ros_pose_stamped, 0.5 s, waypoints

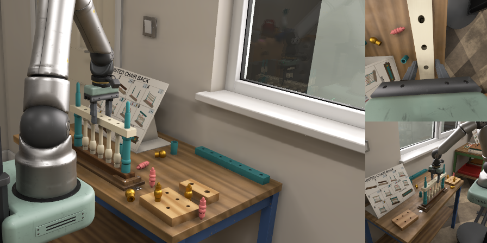R 391 274 184, 0 0 -100, -100 0 0, 46. Base. Camera -441 -921 657, 68 66 -31, 71 -70 7
pose: {position: {x: 0.3908, y: 0.2741, z: 0.1845}, orientation: {x: -0.708, y: 0.707, z: 0.000, w: 0.000}}
gripper: {position: 0.0459}
base: {forward: 0.0000, left: 0.0000, turn_left: 0.000}

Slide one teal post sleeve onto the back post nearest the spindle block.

pose: {position: {x: 0.4001, y: 0.2768, z: 0.2157}, orientation: {x: -0.708, y: 0.706, z: 0.000, w: -0.003}}
gripper: {position: 0.0378}
base: {forward: 0.0000, left: -0.0002, turn_left: 0.000}
